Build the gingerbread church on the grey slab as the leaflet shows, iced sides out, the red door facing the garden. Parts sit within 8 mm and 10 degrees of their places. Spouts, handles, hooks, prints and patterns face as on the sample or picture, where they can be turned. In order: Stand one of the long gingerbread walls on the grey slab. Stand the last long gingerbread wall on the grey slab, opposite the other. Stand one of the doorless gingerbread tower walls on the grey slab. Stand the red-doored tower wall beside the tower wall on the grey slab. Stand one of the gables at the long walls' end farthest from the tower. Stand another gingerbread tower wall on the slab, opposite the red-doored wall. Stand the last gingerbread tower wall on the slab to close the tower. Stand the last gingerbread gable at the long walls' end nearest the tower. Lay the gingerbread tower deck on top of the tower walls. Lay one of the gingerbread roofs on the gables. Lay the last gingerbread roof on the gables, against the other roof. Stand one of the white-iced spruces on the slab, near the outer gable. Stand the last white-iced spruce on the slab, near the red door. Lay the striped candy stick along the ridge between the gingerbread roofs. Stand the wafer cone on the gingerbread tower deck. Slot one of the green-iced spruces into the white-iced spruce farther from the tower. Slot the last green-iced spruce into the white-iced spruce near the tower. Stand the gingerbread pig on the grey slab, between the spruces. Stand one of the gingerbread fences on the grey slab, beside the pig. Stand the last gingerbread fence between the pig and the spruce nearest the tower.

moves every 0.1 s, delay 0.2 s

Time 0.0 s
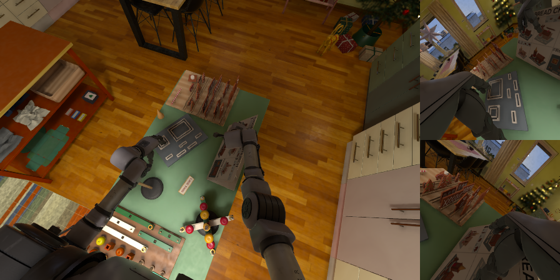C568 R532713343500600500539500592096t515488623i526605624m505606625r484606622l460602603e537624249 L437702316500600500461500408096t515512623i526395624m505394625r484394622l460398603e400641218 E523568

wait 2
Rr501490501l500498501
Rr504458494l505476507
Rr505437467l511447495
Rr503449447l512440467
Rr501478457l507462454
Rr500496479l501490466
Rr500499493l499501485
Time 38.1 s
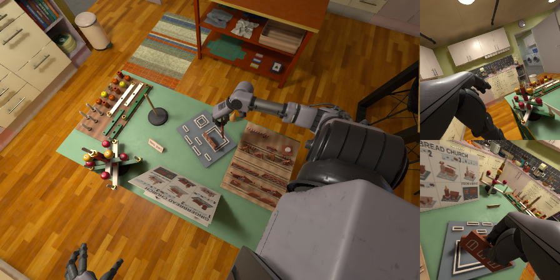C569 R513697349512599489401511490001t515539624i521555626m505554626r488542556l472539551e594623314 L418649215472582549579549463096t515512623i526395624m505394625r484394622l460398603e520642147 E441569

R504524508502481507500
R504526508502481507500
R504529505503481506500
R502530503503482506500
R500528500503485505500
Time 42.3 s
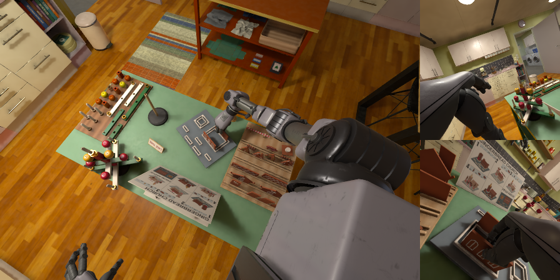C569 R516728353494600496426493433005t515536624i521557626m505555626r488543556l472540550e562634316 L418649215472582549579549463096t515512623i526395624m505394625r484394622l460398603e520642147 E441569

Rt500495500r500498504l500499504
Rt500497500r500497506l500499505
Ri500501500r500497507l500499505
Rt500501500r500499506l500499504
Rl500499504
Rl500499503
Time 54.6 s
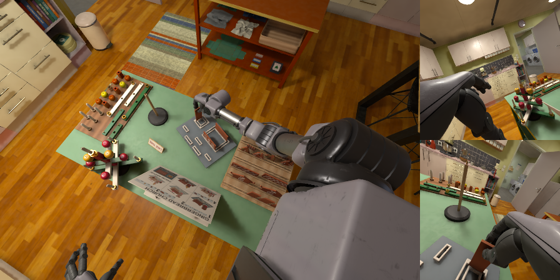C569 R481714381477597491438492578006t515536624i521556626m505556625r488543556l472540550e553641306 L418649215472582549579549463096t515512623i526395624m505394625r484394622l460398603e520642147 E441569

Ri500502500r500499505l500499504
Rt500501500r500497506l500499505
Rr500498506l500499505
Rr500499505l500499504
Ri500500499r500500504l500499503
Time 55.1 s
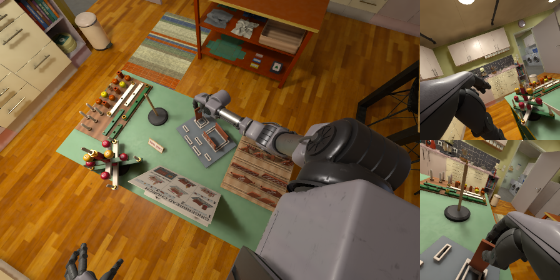C569 R481714381477597491438492578012t515533624i522560626m505559625r488541560l473539554e553641306 L418649215472582549579549463096t515512623i526395624m505394625r484394622l460398603e520642147 E441569

Rl500499502
R500497500
R500492500l500500501
R500486501
R500481500
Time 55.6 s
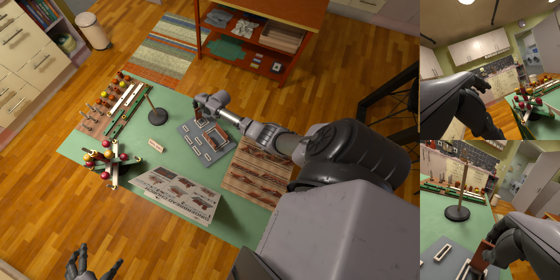C569 R481713381477597491438492578011t515534624i522560625m505560625r489540566l473537559e554641306 L418649215472582549579549463096t515512623i526395624m505394625r484394622l460398603e520642147 E441569

R501480497500499499500
R503482491501497499500
R506486482502493498500
R511490471502489497500t500498500i500502500m500502500
R515492461502485496500t500495500i500505500m500505500
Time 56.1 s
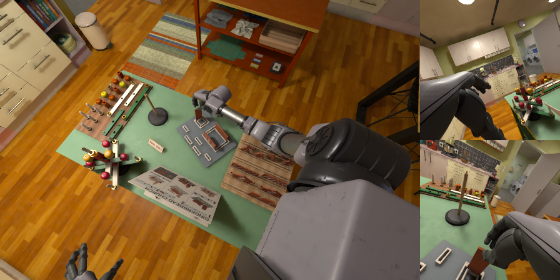C569 R481705379478597491436492577011t515534624i522560625m505560625r489540566l473538559e560641305 L418649215472582549579549463096t515512623i526395624m505394625r484394622l460398603e520642147 E441569

R519492454502482496500t500495500m500505500
R522493451502481497500
R524494451501480497500
R524496452500480497500
R523498452500480498500
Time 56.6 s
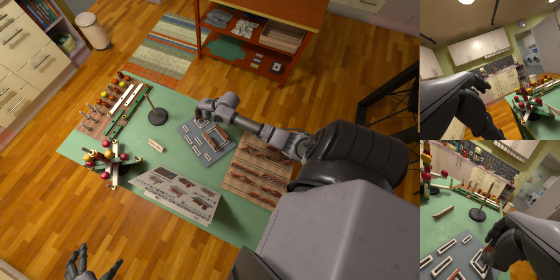C569 R490700359487599492418494557020t515529624i522565625m505565625r489540566l473538559e578640298 L418649215472582549579549463096t515512623i526395624m505394625r484394622l460398603e520642147 E441569

R523500452500480498500
R523502452500480497500
R522504455500480497500
R521507456499480498500
R522508457498479498500
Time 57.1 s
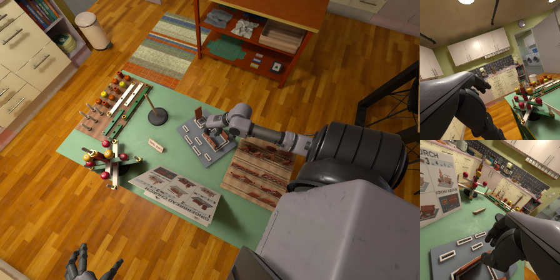C569 R502699334495599490403498524021t515529624i522565625m505565625r489540566l473538559e596635291 L418649215472582549579549463096t515512623i526395624m505394625r484394622l460398603e520642147 E441569

R523508458498479498500
R524508460498480499500
R526509459498480499500
R527509460498480499500
R528507460498480499500
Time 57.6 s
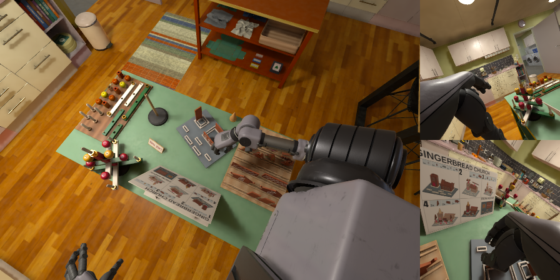C569 R515702311502599489401501488021t515529624i522565625m505565625r489540566l473538559e605631284 L418649215472582549579549463096t515512623i526395624m505394625r484394622l460398603e520642147 E441569

R529505458498480499500
R528503459497481500500
R527500460496481500500
R527498461496480500500
R527496462496480499500
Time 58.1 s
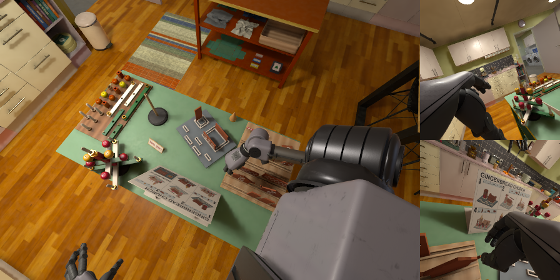C569 R529705290508599488411501454021t515529624i522565625m505565625r489540566l473538559e612626274 L418649215472582549579549463096t515512623i526395624m505394625r484394622l460398603e520642147 E441569

R529496463496481499500
R535496465497480499500
R540497468498480499500
R543498472499481499500
R544499476500482499500
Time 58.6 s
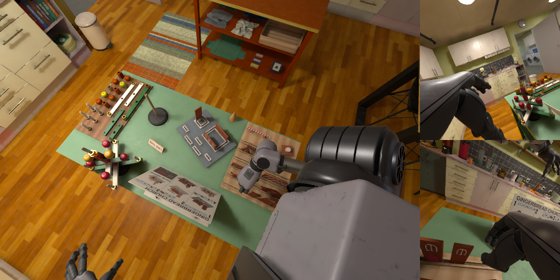C569 R545704270513598486433498426021t515529624i522565625m505565625r489540566l473538559e616622262 L418649215472582549579549463096t515512623i526395624m505394625r484394622l460398603e520642147 E441569

R541500481500485499500
R533502486500488499500
R521504492500492499500
R510505495500496499500
hold
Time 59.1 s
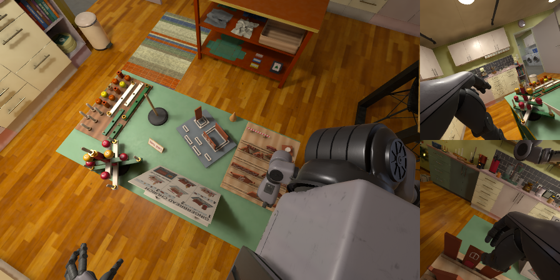C569 R567703259518598490458499409021t515529624i522565625m505565625r489540566l473538559e622613253 L418649215472582549579549463096t515512623i526395624m505394625r484394622l460398603e520642147 E441569

R501502500
hold
hold
hold
R499505500
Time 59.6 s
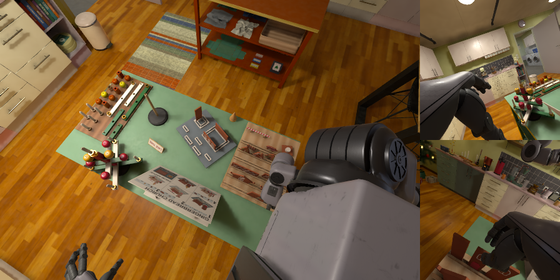C569 R569705258519598491461499408021t515529624i522565625m505565625r489540566l473538559e622613251 L418649215472582549579549463096t515512623i526395624m505394625r484394622l460398603e520642147 E441569

R499511500t500502500m500498500
R499517499t500501500i500501500m500499500
R499519500t501505499i500498500m500497499r500500499l500500499
R500516500t500501500i500500501m500498500r500500501l500499500
R500511500t500503500i500496500m500495500l500500501
R500506500i500495500r500500501l500500501
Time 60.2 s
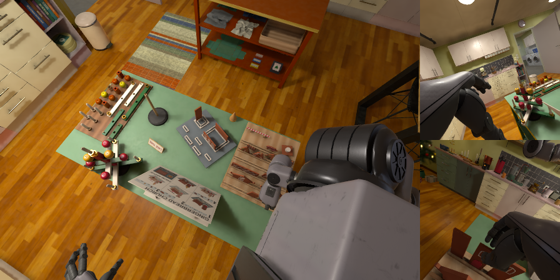C569 R569711258519598491461499408019t515531624i522565625m505563625r489540566l473538559e619617250 L418649215472582549579549463096t515512623i526395624m505394625r484394622l460398603e520642148 E441569

Rt500503500i499494500m500495500
Rt500503500i500495500m500495500
Rt500503500i499495500m500495500
Rt500503500i499494500m500495500
Rt500502500i499494500m500499500
